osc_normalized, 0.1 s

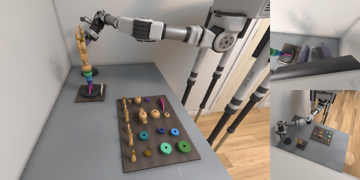R 813 -504 205, 70 6 -71, 9 -100 1, 40. Base. Camera 867 400 495, -35 -72 -60, -91 42 3

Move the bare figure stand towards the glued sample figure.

[0.000, 0.000, 0.000, 0.000, 0.000, 0.000, 1.00, 0.000, 0.000, 0.000]
